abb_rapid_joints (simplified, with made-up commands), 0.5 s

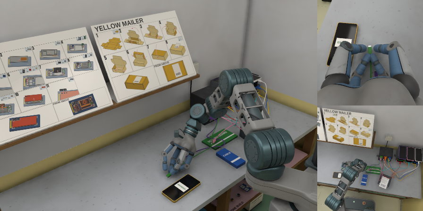R joints 68 48 56 95 -54 44 46, 186 -512 20, 70 9 -71, -41 -76 -50, 17, tips 0 -26 157, 26 0 157, 0 9 156, -9 0 156. Torso joints 578. Base. Camera 877 217 854, -57 -67 -47, -75 66 -1
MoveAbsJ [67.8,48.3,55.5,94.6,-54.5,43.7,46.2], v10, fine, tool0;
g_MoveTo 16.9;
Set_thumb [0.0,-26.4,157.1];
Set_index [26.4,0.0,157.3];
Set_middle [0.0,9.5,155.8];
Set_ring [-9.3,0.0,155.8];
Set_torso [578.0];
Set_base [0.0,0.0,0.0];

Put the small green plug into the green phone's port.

MoveAbsJ [67.8,48.3,54.1,95.0,-55.2,44.2,47.3], v20, fine, tool0;
g_MoveTo 1.9;
Set_thumb [0.0,-26.5,157.1];
Set_index [26.5,0.0,157.3];
Set_middle [0.0,-8.5,143.8];
Set_ring [8.7,0.0,143.8];
